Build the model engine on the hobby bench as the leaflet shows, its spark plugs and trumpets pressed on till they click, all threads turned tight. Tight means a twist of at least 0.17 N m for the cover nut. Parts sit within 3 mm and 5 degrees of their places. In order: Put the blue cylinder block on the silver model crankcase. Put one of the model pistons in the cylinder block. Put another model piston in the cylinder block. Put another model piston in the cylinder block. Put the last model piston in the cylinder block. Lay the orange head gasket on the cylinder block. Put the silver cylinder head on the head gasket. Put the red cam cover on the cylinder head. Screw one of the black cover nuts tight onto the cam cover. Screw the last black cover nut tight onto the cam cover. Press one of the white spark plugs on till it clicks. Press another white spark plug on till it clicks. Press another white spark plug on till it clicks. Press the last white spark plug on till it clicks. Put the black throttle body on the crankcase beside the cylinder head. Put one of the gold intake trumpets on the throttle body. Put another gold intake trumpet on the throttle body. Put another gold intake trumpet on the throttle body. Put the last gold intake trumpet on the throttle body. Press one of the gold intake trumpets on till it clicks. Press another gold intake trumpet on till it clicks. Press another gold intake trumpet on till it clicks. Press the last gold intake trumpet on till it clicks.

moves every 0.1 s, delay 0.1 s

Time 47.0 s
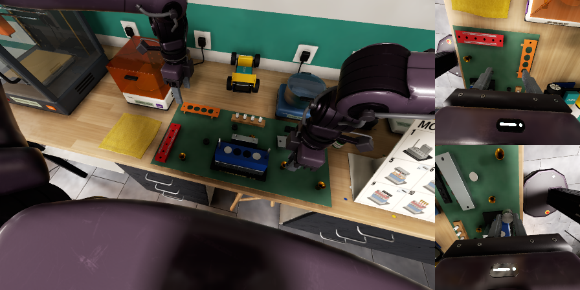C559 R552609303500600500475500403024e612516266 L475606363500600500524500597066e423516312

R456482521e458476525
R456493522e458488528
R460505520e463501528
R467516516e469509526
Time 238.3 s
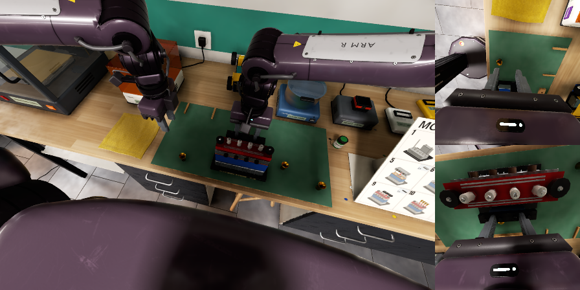C559 R528623331500600500403500525050e585530291 L467607331500600500524500597035e402520299

R501486499500499500485
R504474497500496500500
R508465495500491500500e504472488
R517467490500479500500e509465482
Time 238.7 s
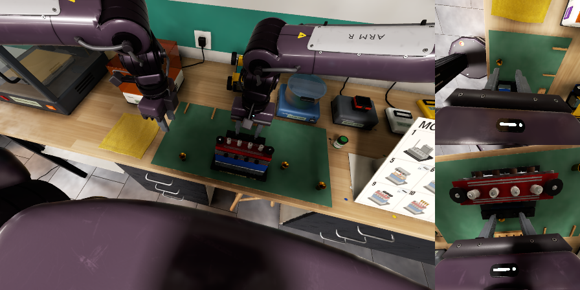C559 R529615331500600500402500520050e587523288 L467607331500600500524500597035e402520299

R526474485500467500500e518471478
R533485483500460500500e524482477
R536494482500457500500e525489478
R536499481500456500500e524491478
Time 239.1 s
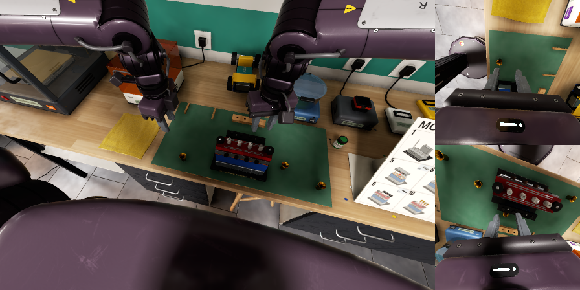C559 R540605325500600501405500470035e597513278 L467606331500600500524500597035e402520300

R535503481500455500500e523495478
R535513481500455500500e524504481
R534523482500457499500
R528533485500464499500
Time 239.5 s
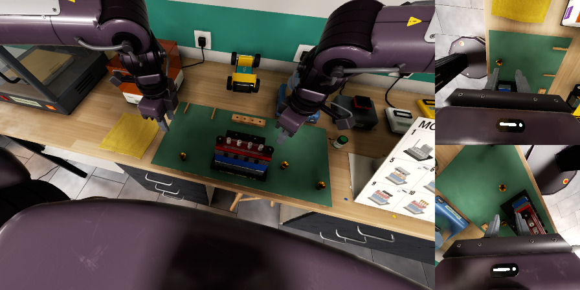C559 R556609317499600500445500417035e608513268 L467606331500600500524500597035e402520300

R520539489500474500500
R511540493500485500500
R504538497
R501529499
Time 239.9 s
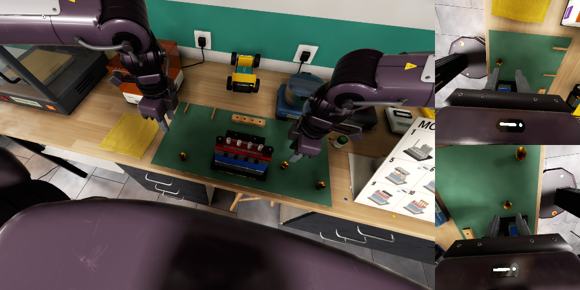C559 R563626314500600500475500403035e611521270 L467606331500600500524500597035e402520300

R500519499500500500500e501517508
R500508499e502513504
R500502499
hold
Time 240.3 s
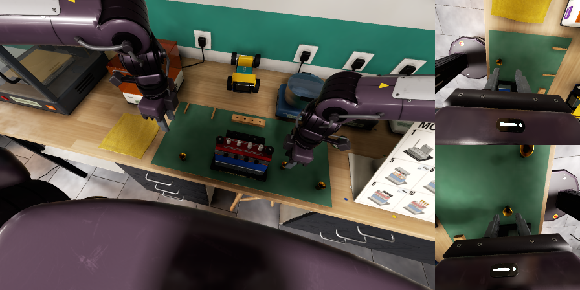C559 R563633314500600500476500403035e612526272 L467606331500600500524500597035e402520299

hold
R500499499
hold
R500499499
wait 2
R500505499
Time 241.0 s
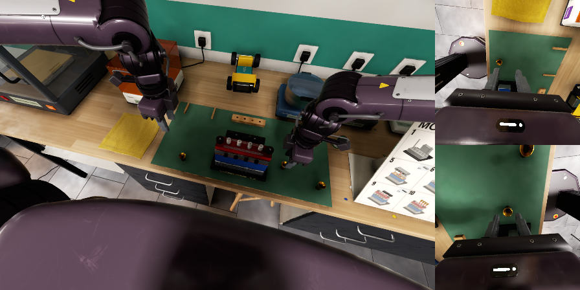C559 R563633314500600500475500403035e612526272 L467606331500600500524500597035e402520300

R500511498
R500515498
R500516499
R500513499
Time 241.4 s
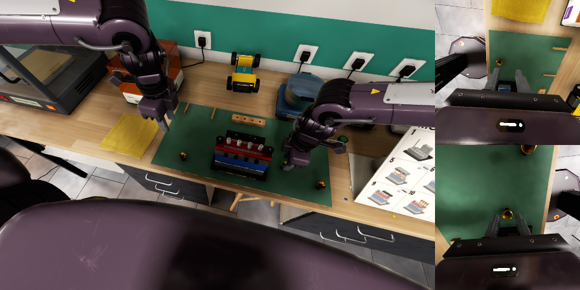C559 R563640313500600500476500403035e611529274 L467606331500600500524500597035e402520300

R500509499e501510503
R500505499e503511501
R501502499e503509500
hold
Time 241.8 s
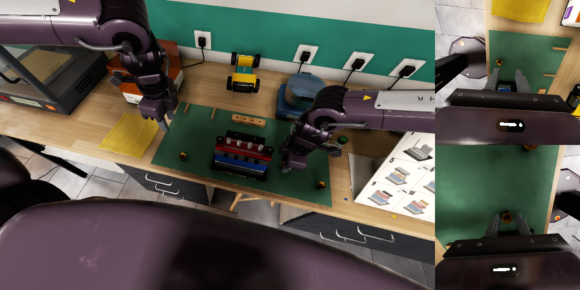C559 R563643313500600500475500403035e612533274 L467607331500600500524500597035e402520300

R500500499
hold
R500500499500500500465
hold
hold
